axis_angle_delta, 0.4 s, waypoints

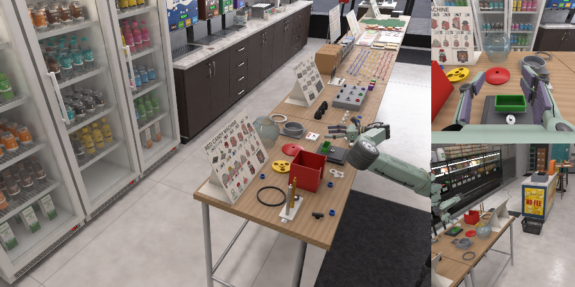R 719 -231 146, 96 -1 -28, -2 -100 0, 70. Base. Camera 503 1302 998, 43 -73 -53, -87 -49 -3

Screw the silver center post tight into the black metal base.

position: 1.4 14.3 2.9; rotation: -0.74 0.61 0.28 5.5; gripper: 3.9
base: 0.0 0.0 0.0
